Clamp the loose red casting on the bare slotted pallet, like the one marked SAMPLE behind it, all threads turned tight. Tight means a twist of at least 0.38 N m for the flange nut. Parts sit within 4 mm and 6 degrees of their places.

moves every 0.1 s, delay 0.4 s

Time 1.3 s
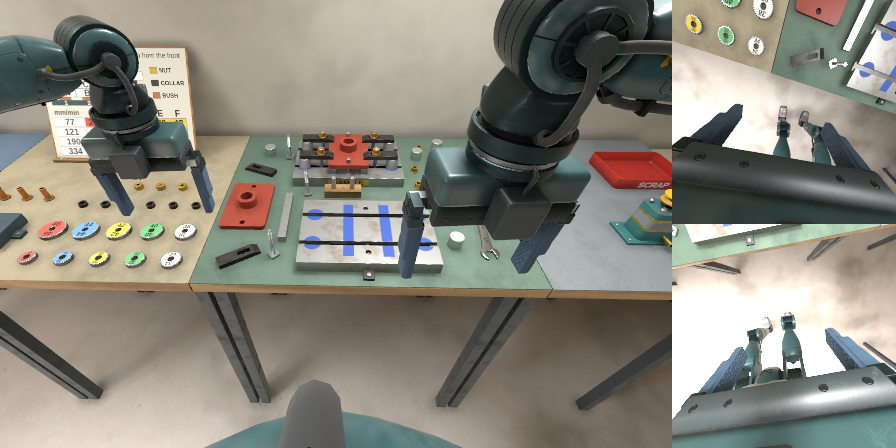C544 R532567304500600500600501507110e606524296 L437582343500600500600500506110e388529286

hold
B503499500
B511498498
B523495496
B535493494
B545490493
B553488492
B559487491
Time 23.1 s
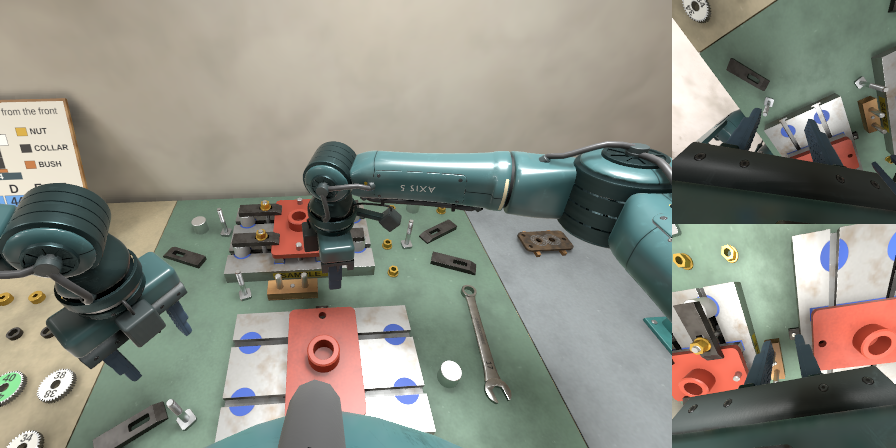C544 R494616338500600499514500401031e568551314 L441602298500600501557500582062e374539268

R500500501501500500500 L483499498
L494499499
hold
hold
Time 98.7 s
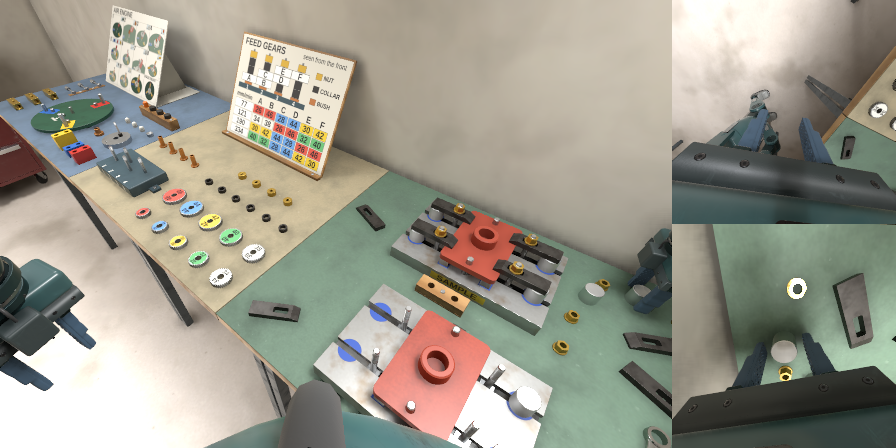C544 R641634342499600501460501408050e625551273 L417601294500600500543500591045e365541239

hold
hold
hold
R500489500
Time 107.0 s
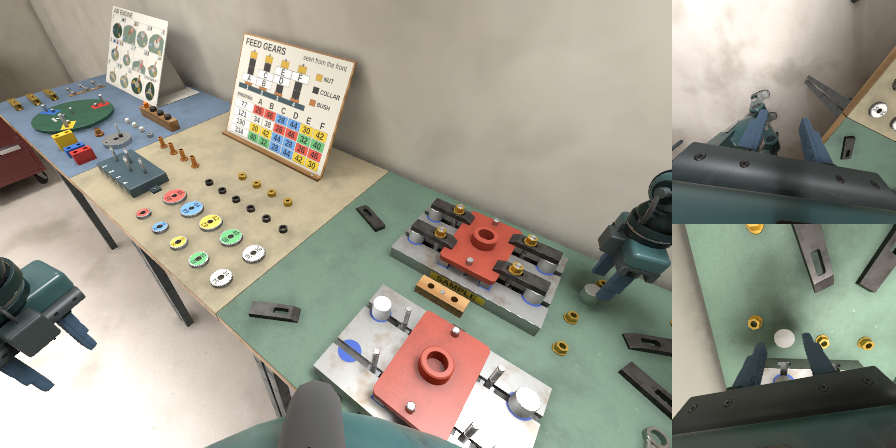C544 R619625342499600501460500408050e627548270 L417602294500600500543500591045e365541239

R500515500
R500510500
R500505500
hold
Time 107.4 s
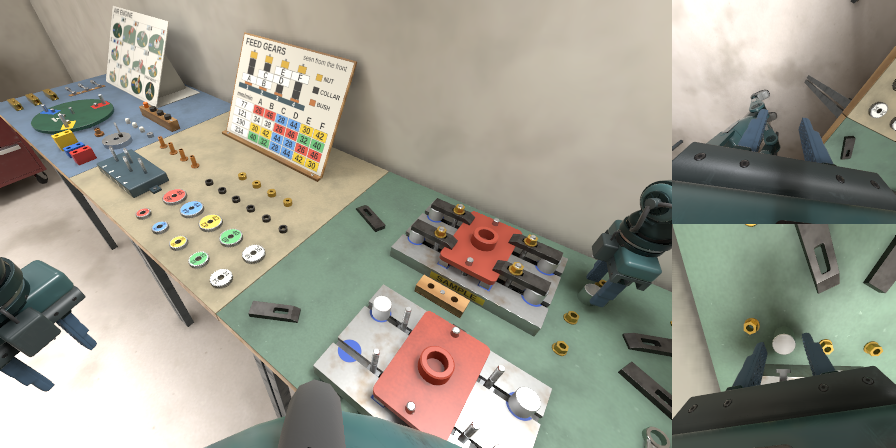C544 R619629342499600501460500408050e626549271 L417602294500600500543500591045e365541239

hold
R500500500500500500469
hold
hold
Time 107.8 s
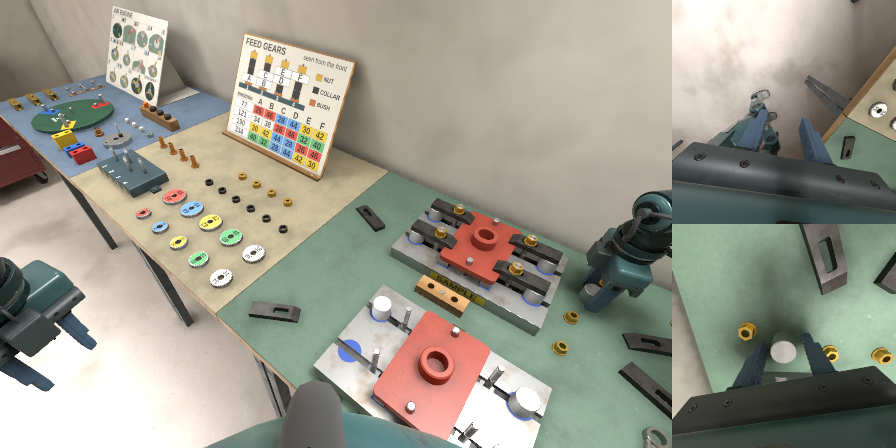C544 R619634342499600501460500408050e625551272 L417602294500600500543500591045e365541239

hold
hold
hold
hold
hold
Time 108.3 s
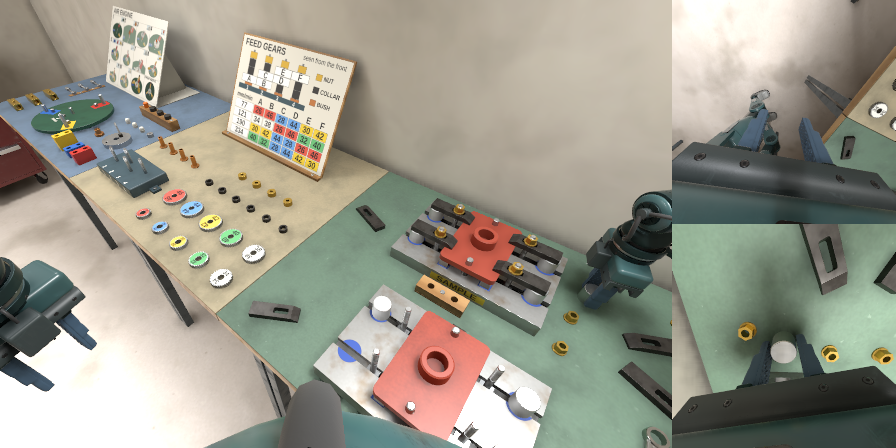C544 R619634342499600501460500408031e625551272 L417602294500600500543500591045e365541239

R500489500
R498476500
R490466498
R479463495
R466466491e504488494
R455472489e503489495
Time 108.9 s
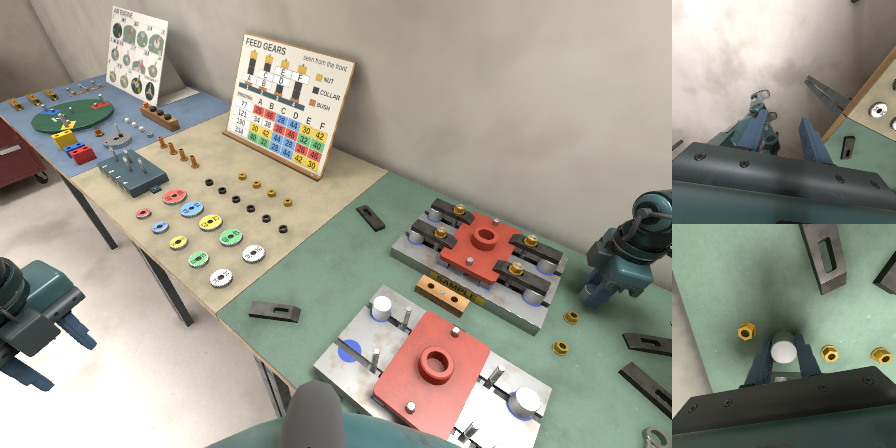C544 R619633342499600501460500408030e626551272 L417602294500600500543500591045e365541239

R449478487
R447482487
R447485487
R446487487
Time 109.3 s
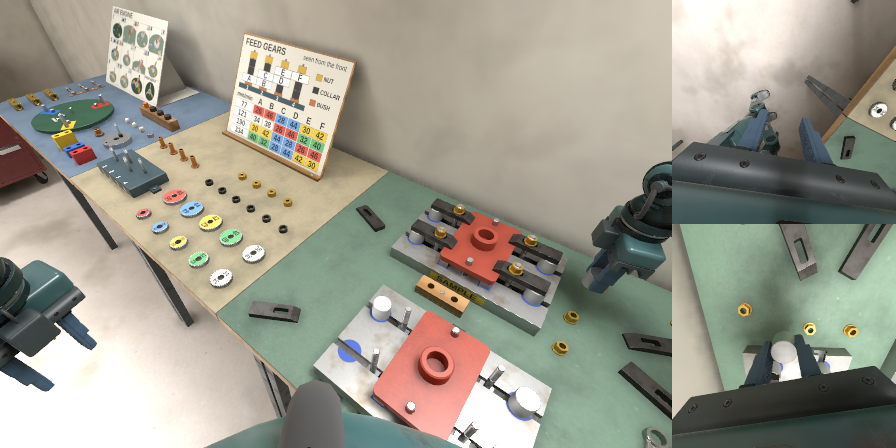C544 R611618340499600501460501408030e628546268 L417602294500600500543500591045e365541239

R445489486
R445490486
R445491486e486501525
R445492487e484498528
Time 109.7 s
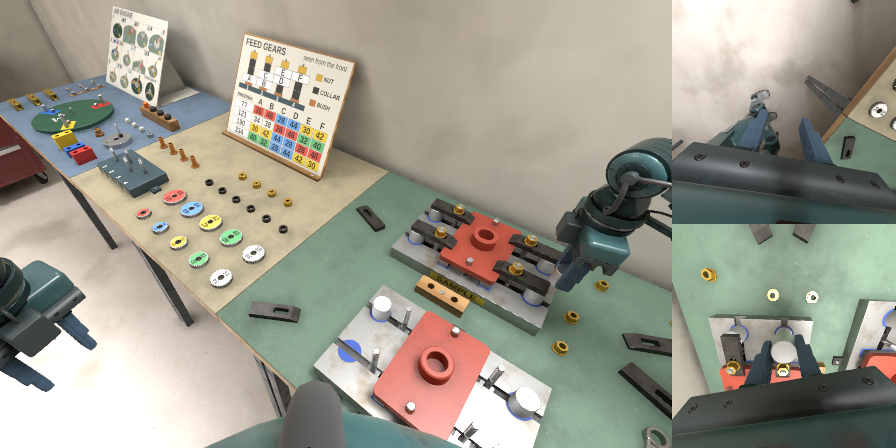C544 R589610334500600501461500408030e627544270 L417602294500600500543500591045e365541239

R445493486
R444494486
R444496486500501501500
R444499486
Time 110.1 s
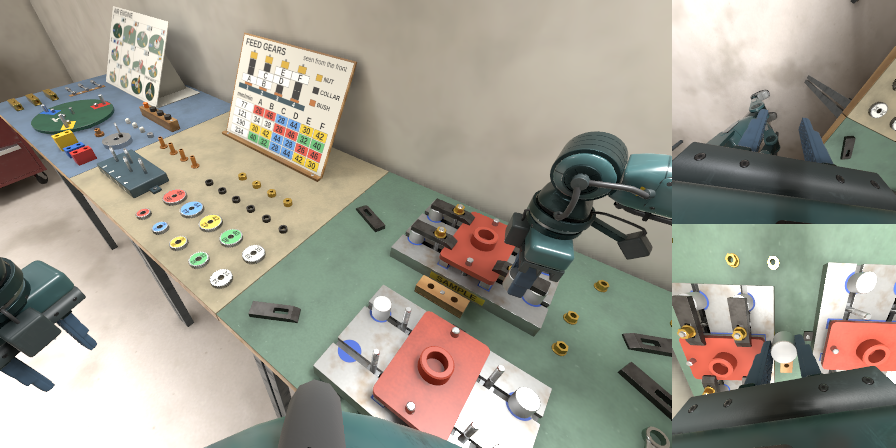C544 R566606327500600500461500408030e623545278 L417602294500600500543500591045e365541239

R444502486
R444506486
R447513486
R450520487
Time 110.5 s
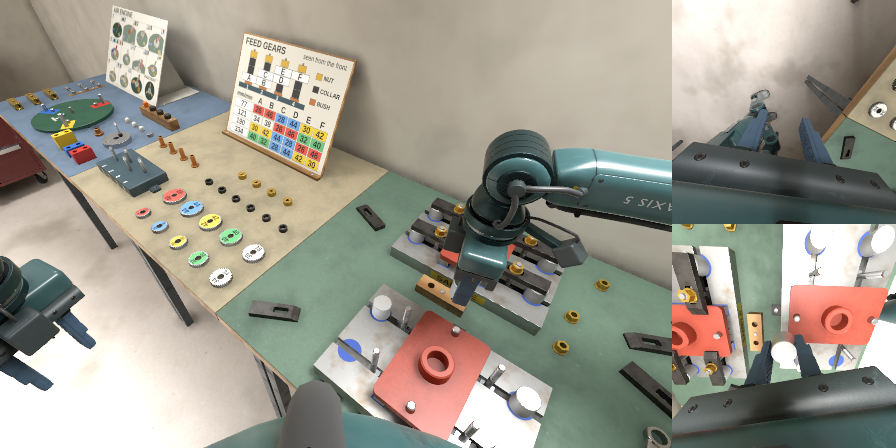C544 R542603321500600500460500408030e612545292 L417601294500600500543500591045e365541239

R457530489
R466538491
R480537495
R491531498
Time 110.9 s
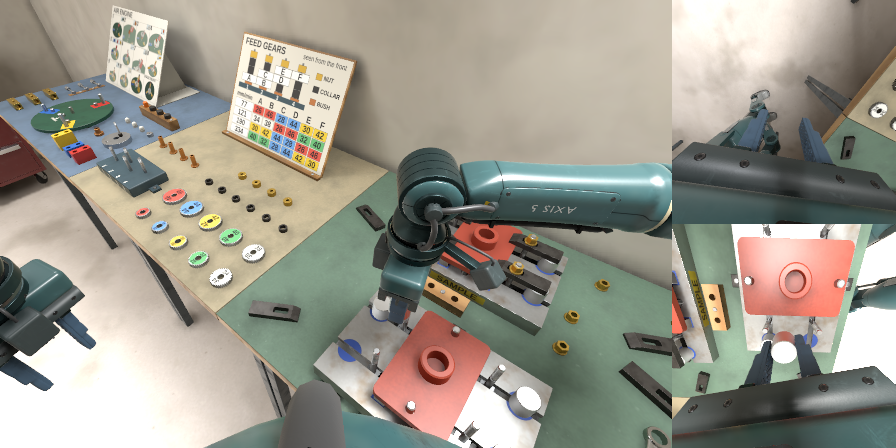C544 R519605315500600500460499408030e594549306 L417601294500600500543500591045e365541239

R498521499
R500513500e499503499
R501506501
hold
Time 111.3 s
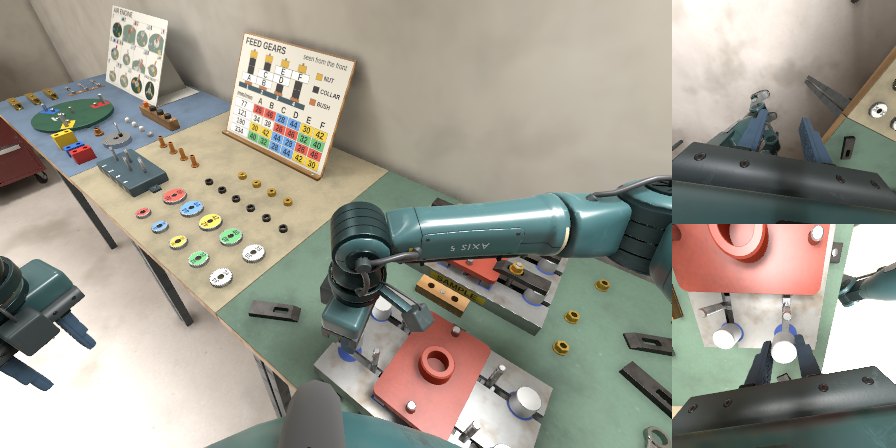C544 R504620311500600499460499408030e580558310 L417601294500600500543500590045e365541239

hold
hold
R500500500500499500515 L511505508500498500500
R500499500 L523511516500496500500
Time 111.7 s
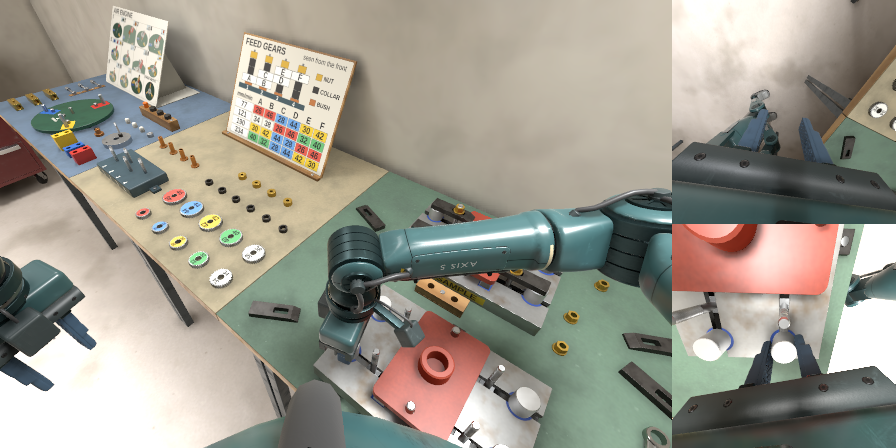C544 R504627311499600500460499408030e579561310 L417601294500600500543500591045e365541239

R500489500500500500500 L533517524500495500500
R501477500500501500500 L538520528500494500500
R503467500 L540521529500494500500
R509462500 L541521529500494500500
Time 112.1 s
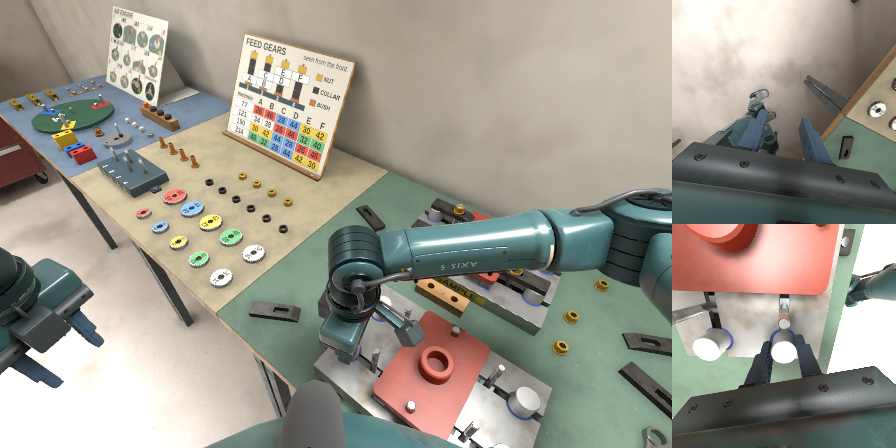C544 R504626311499600500460499408036e579561310 L420603296500600500541500591045e365542241

R523463501500499500500 L541521529501493499500e529513546
R537467502500498500500 L541521530501493499500
R548478502500498500500 L541520529500493500500
R553489502499497500500 L541521529500494500500
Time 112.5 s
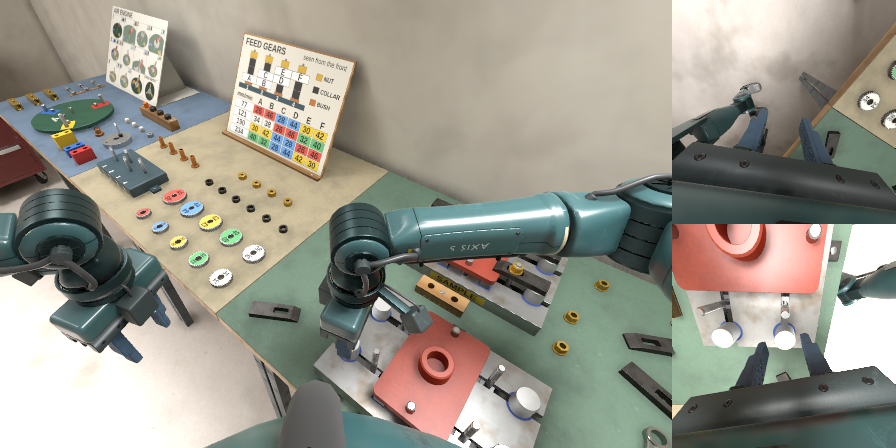C544 R505616311499600500460499408045e580557310 L436611307500600499533501594045e372548263

R555497502499497500500 L541521529501494500500
R555502503500497499500 L539520529501494500500
R555506502500497499500 L533517525500494500500
R554508502500497499500 L525513519500496499500
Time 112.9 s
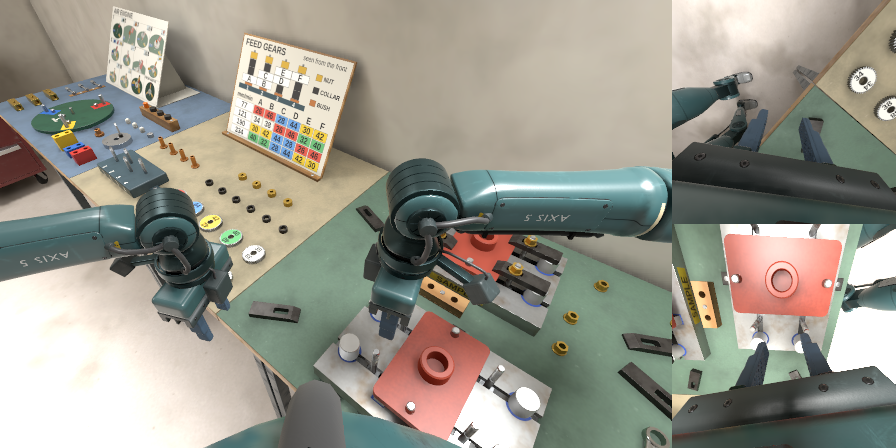C544 R521604312499600500462500407045e594549306 L454621320500600499523501597045e386554282

R554510502500498500500 L514507510501498499500
R554512502500498500500
R554513502500497499500 L500500500
R554513502500497499500
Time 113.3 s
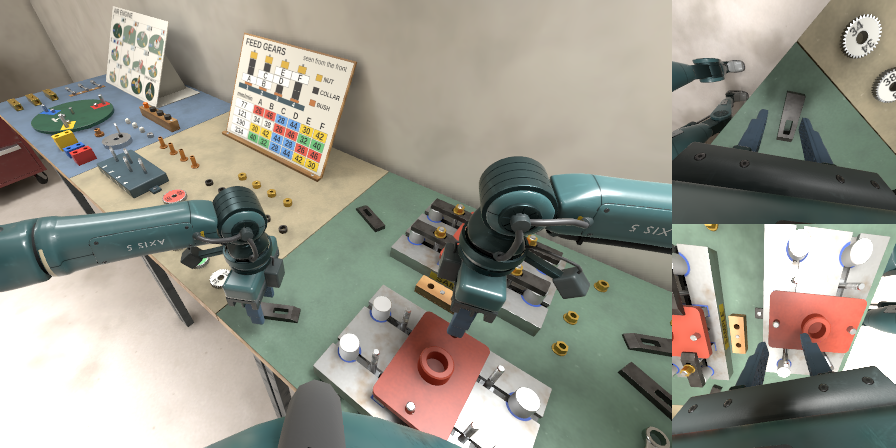C544 R544606313499600500467500406045e614547290 L469629331500600499515501599045e402560294

R553514502500497500500
R553515502500497500500
R554515502500497499500
R553514502500497499500
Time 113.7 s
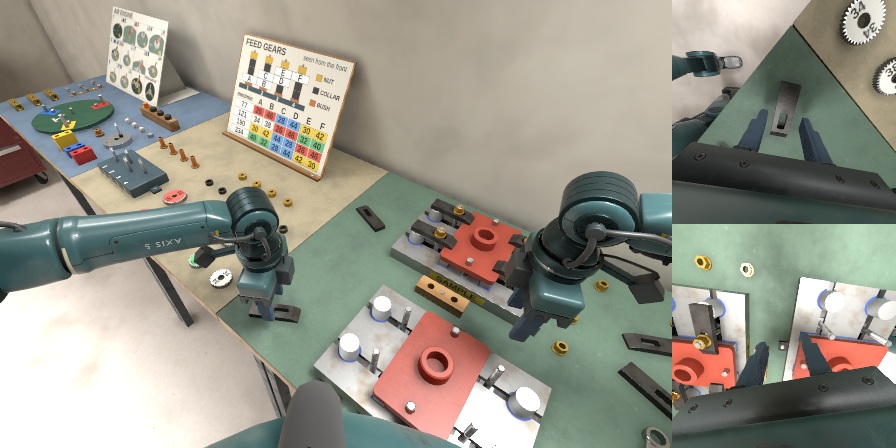C544 R567611314499600500470500405045e627546271 L472630333501600500514500599045e406562296

R553514503
R553515502500498500500
R553515502500497500500
R553514502500497500500
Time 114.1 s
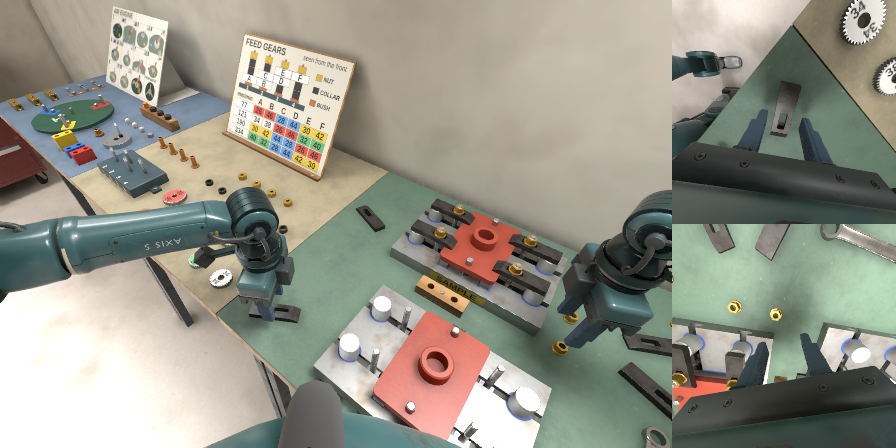C544 R590617316499600500474500403045e632543257 L472630332501600500514500599045e406562296

R553514502500497500500
R551514502500497499500
R544512502500497499500
R533509501
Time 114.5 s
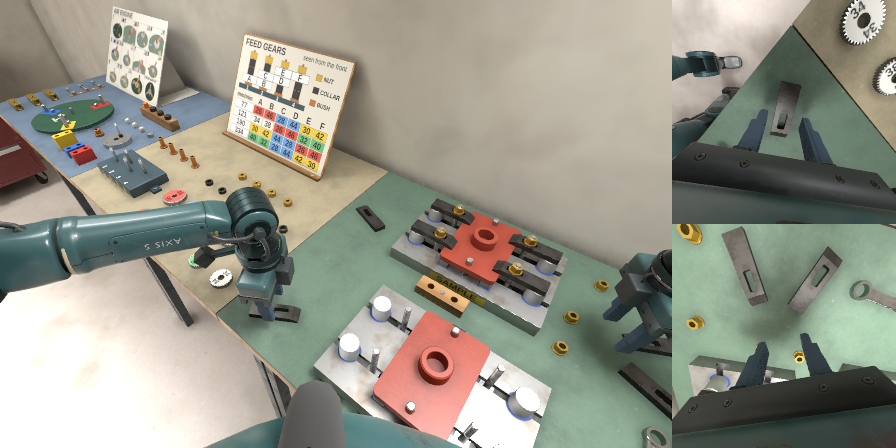C544 R613623317499600500477500403045e633542250 L472630332501600500514500599045e406562296

R518505501
hold
R500500500
hold
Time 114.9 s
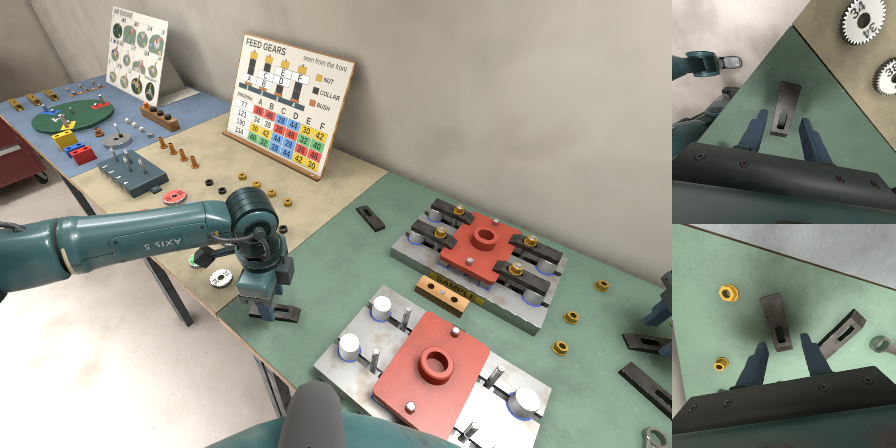C544 R633629318499600500481500402045e633542249 L472630332501600500514500599045e406562296

R500500500 L500501500
L499508500
L499514500500499500500
L500515500
L500512500
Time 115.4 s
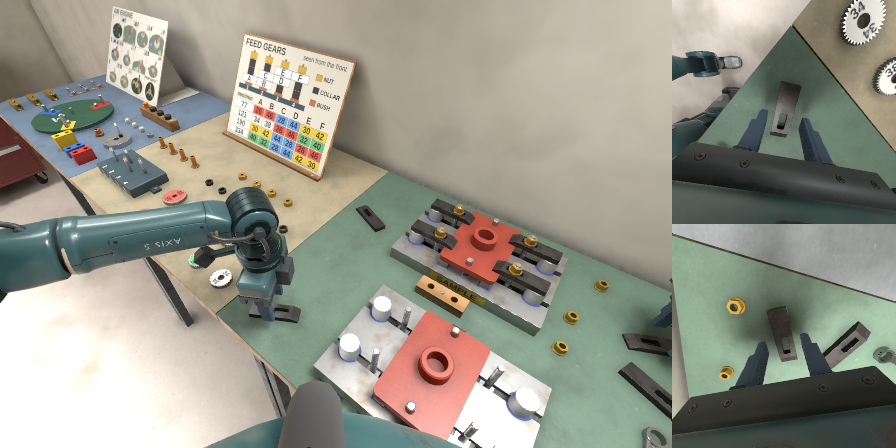C544 R636629318499600501481500402045e633543250 L472630332501600500514500599045e406562296

hold
L500502500
hold
L501500500500500500470
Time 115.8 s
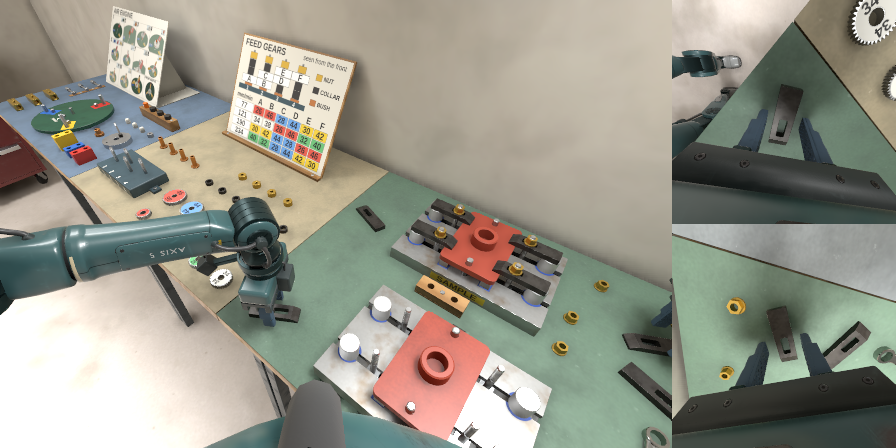C544 R636629318499600501481500402045e633543250 L472635332501600500513500599045e407564296

hold
hold
hold
hold
hold
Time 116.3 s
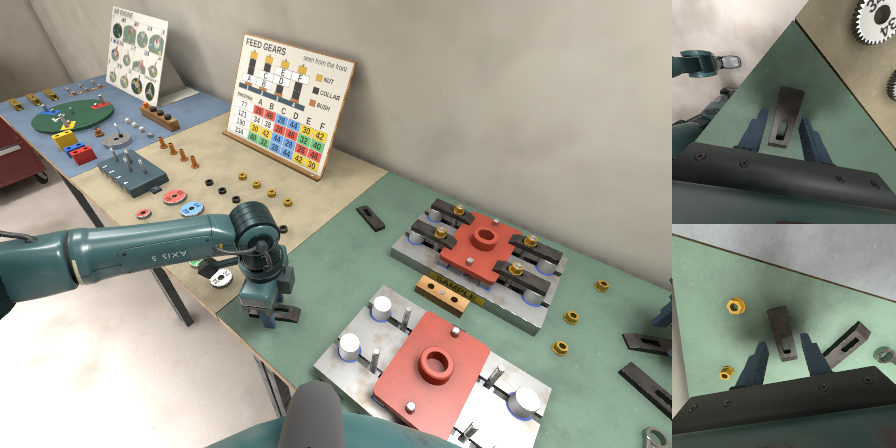C544 R636630318499600501481500402045e633543250 L472636332501600500513500599040e407565296

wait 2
L500489500
L501476500
L507465496500503500500
L515461490500506500500
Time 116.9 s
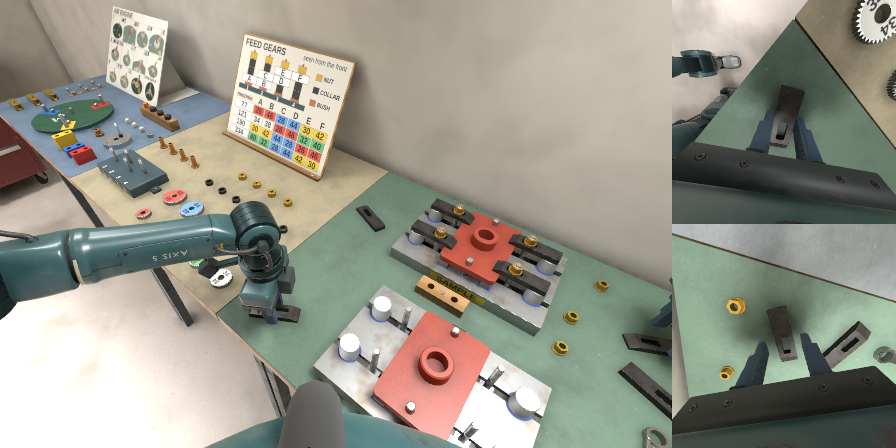C544 R636629318499600501481500402045e633543250 L472636332500600500513500599028e407565296

L527461483500510500500
L535465477500513500500
L541470473500516500500
L542474472500517500500
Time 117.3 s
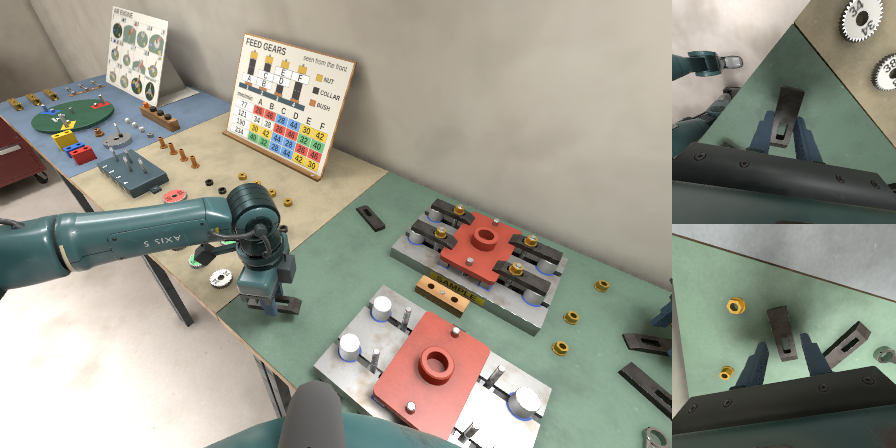C544 R636629318499600501481500402045e633543250 L474625331501600500516500599028e406561296

L544477471499517500500
L545482471499517500500
L544490471500517500500
L540500473500515500500
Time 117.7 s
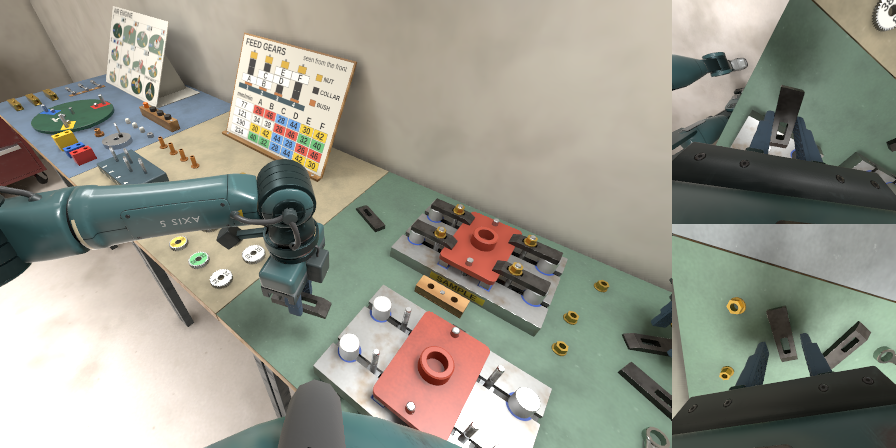C544 R636629318499600501481500402045e633543250 L488611321500600500535500594028e413555301

L526511482500510500500
L512517492500505500500
L502513498
L500504500
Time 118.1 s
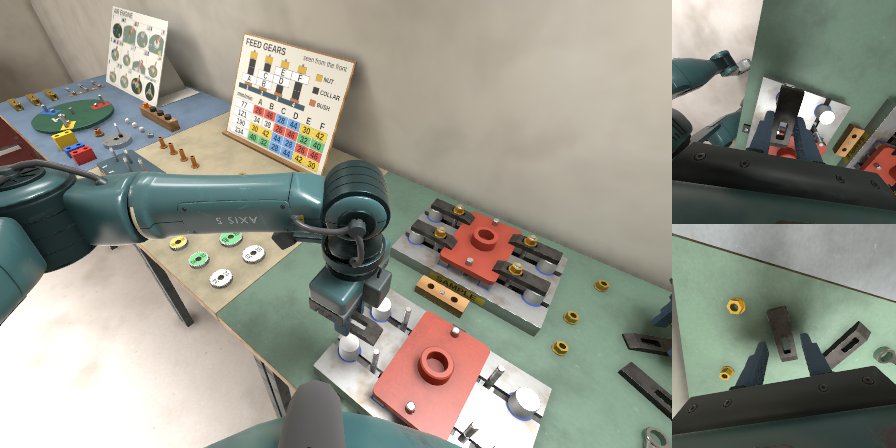C544 R636630318499600501481500402045e633543250 L507605309500600500557500582028e429553307

hold
hold
hold
hold
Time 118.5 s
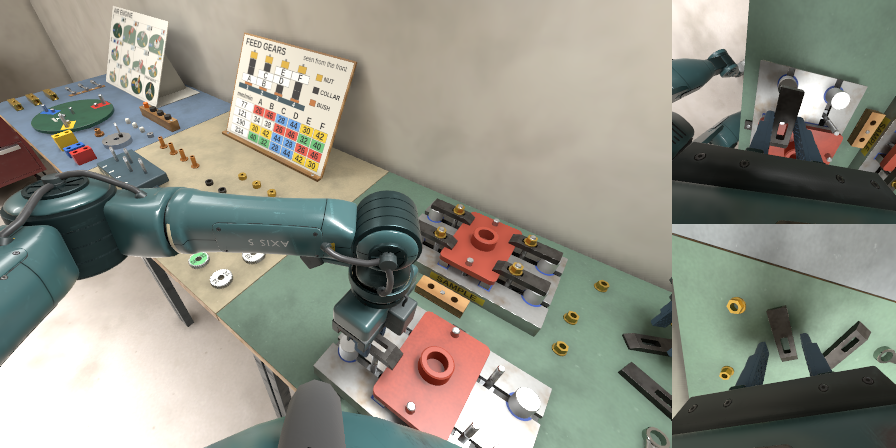C544 R636629318499600501481500402045e633543250 L512611306500600500563500578028e436555307

hold
L500504500
L500509500
L500511500
L500512500
L500513500
L500515500
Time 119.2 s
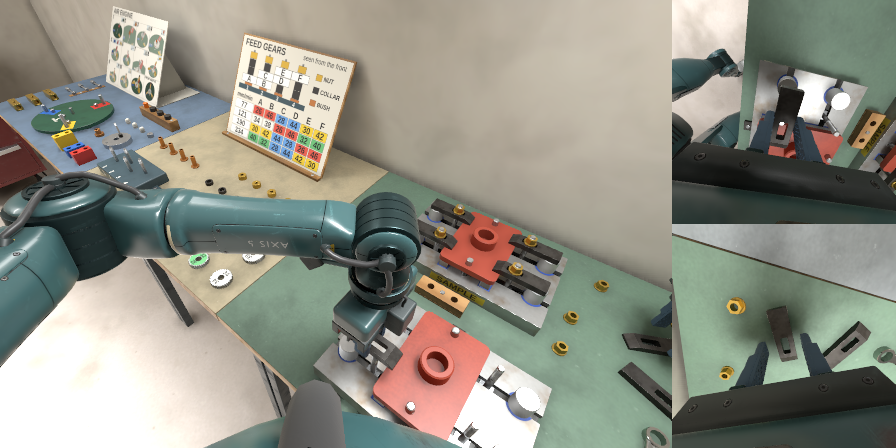C544 R636630318499600501481500402045e633543250 L512612306500600500563500578028e436556307

L500513499
L500510500
L500504500
L500501500
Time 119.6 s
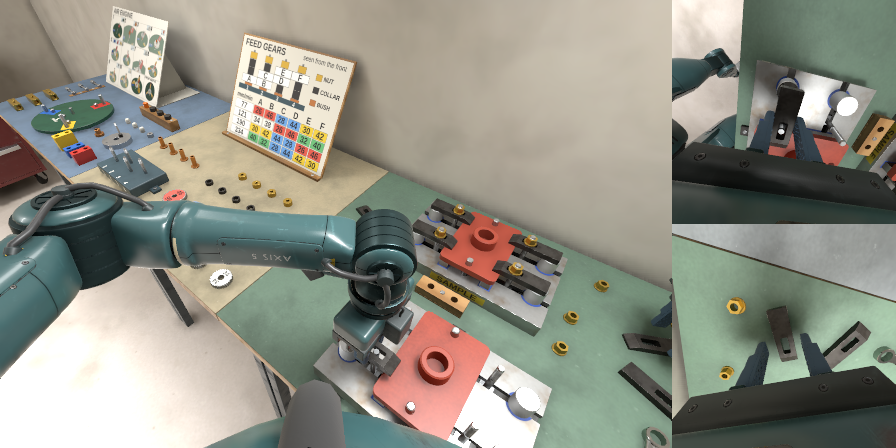C544 R636630318499600501481500402045e633543250 L512617306500600500563500578028e436558306

hold
hold
R500508500 L500501500500500500513
R500515500 L499499500
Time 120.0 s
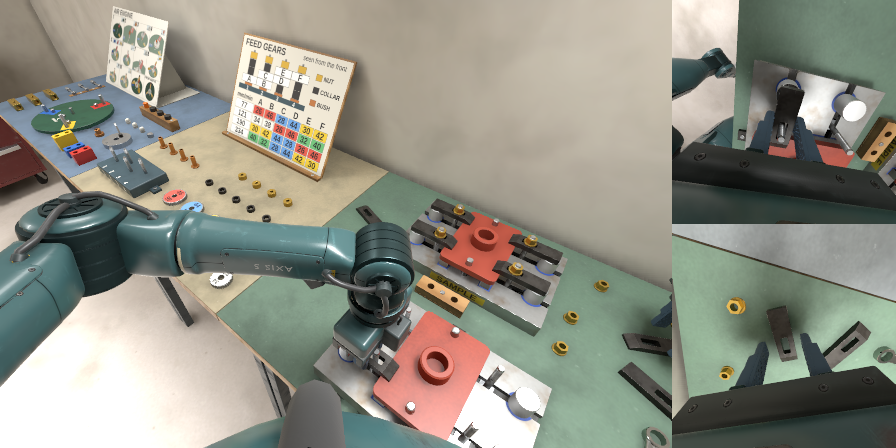C544 R636629318499600501481500402045e633543250 L512621306500600500563500578028e436560306

R500516500 L499489500
R500512500500500500470 L495478500
L481474498500499500500
R500502501 L465475496500497500500
L455480496500497500500
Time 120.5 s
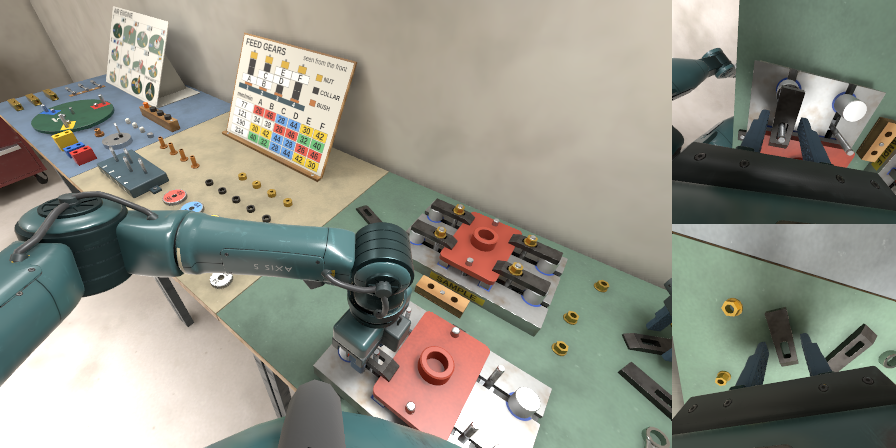C544 R636634318499600500481500402045e633543251 L512620306500600500563500578041e436560306

L450486495500497500500
L449490495500497500500
L449492495499496500500
L449495495499496501500
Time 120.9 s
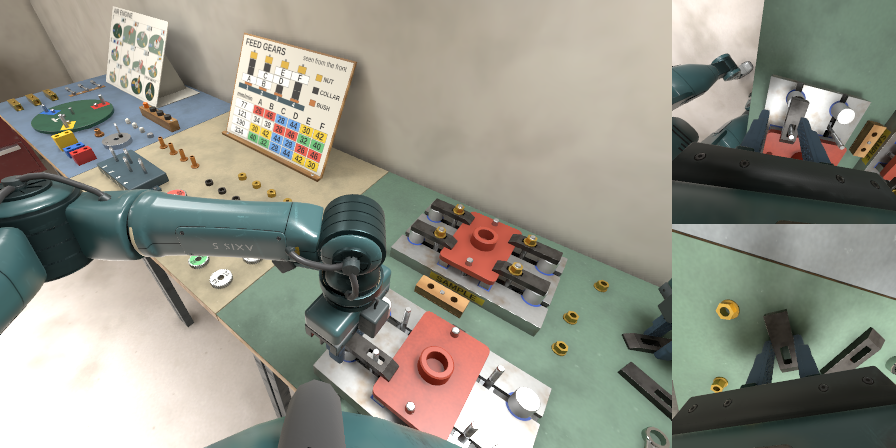C544 R636636318499600500481500402028e633544252 L504611305500600500561500579041e428555306

L448496494500497501500
L448496494500497500500
L449496495500497500500
L449497495499497501500
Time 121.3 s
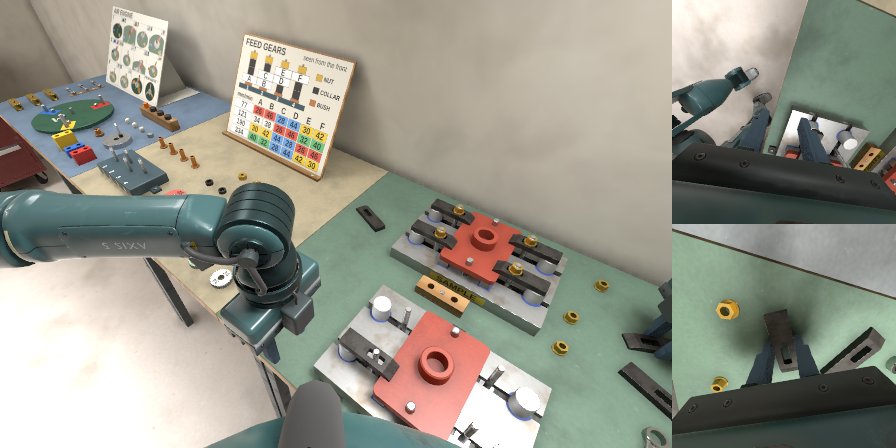C544 R636636319499600500481500402028e633544253 L480606303501600500557500582041e407552299

L448497495499496501500
L448497495500496501500
L448497494500497501500
L448497494500497500500
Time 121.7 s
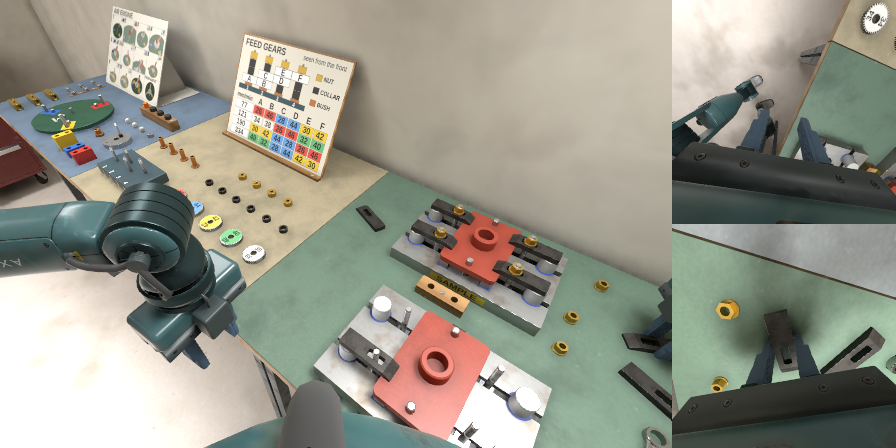C544 R636636319499600500481500402028e633544253 L458604300501600500553499585041e386549284

L450497495500497500500
L458497496500497501500
L468498497
L482499499
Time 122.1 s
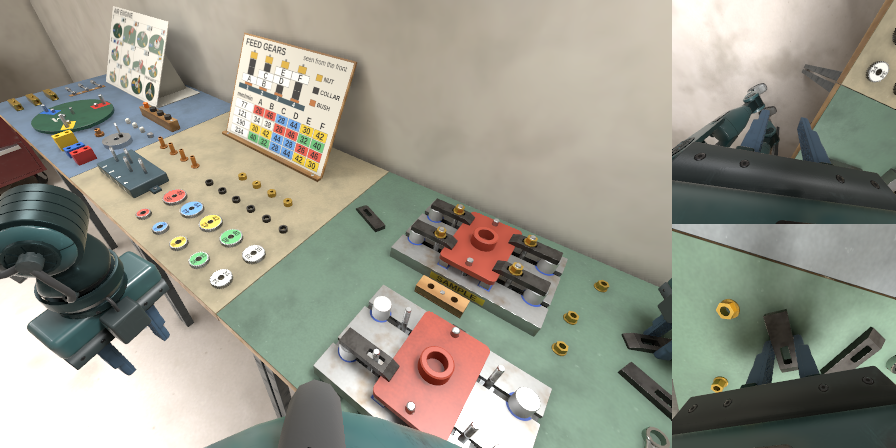C544 R636636319499600500481500402028e633544253 L436603298500600500549500587041e372546263

L494499500500499500500
L500500500
hold
R500498500
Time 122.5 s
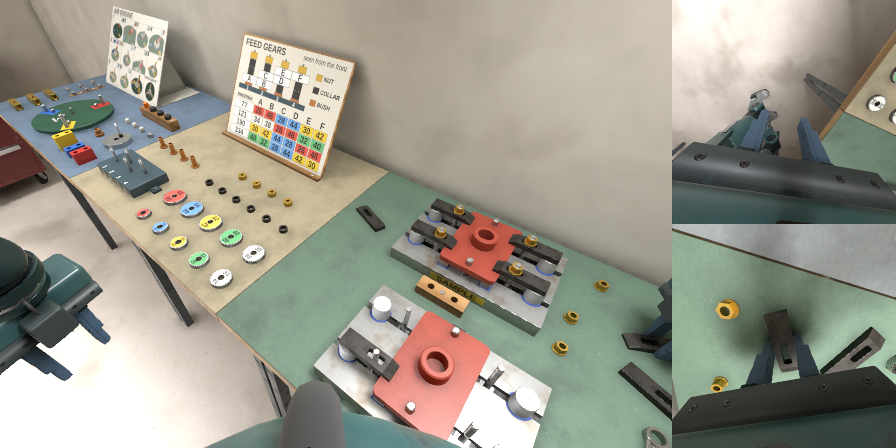C544 R636636319499600500481500402028e633544253 L420602296500600500546500589041e366542244

R500489500
R499478500
R494468499
R487463498
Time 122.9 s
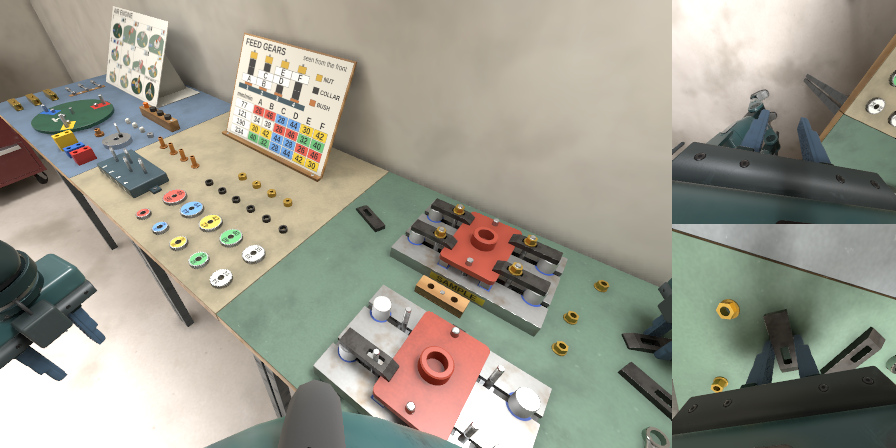C544 R636636319499600500481500402028e633544253 L419602296500600500545500589041e365542242

R474464496500498500500
R462469493
R454476492500497500500
R450482491500497501500
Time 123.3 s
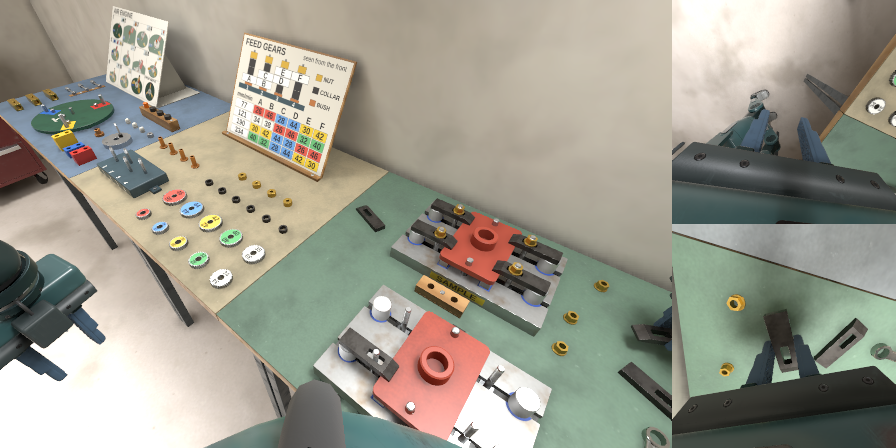C544 R634626318499600501481501402028e633542249 L419602296500600500545500589041e365542242

R449487491499497501500
R448490491499497500500
R447493491500497500500
R448495490500497501500
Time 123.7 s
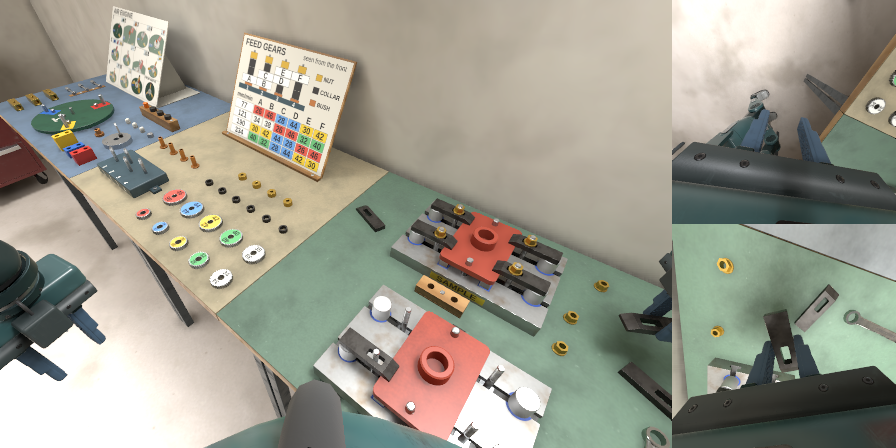C544 R618614315500600501485501401028e634539244 L419602296500600500545500589041e366542243

R447496491500497501500
R447498491500497500500
R447499491500497500500
R447498490500497501500e490511535
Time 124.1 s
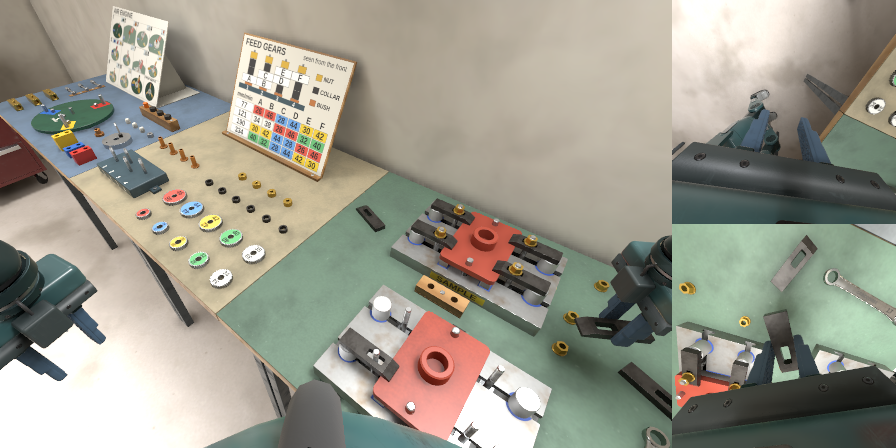C544 R596610311500600500489500401028e634540246 L419602296500600500545500589041e366542242

R447498490500497501500e487511539
R447499491500496500500e482512545
R447499491500497500500
R447499490500497500500
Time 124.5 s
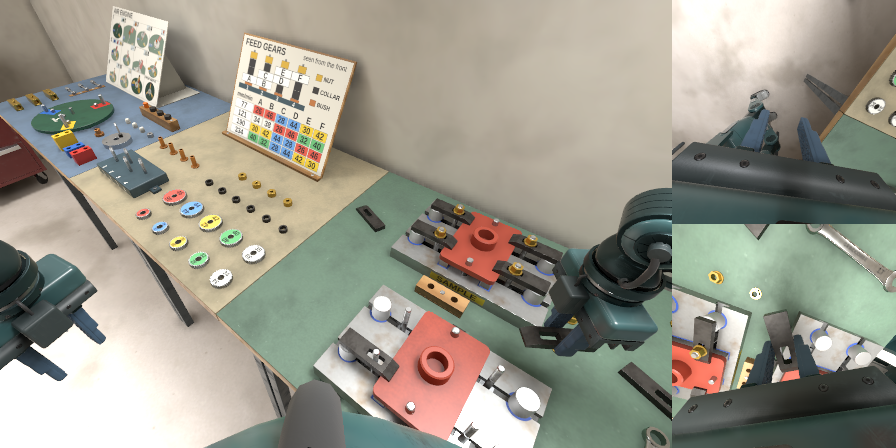C544 R573609306500600500494500400028e632544257 L419602296500600500545500589041e366542242

R447499490500497501500
R447499490500497501500
R447499490500497500500
R448499491500497500500e451510541
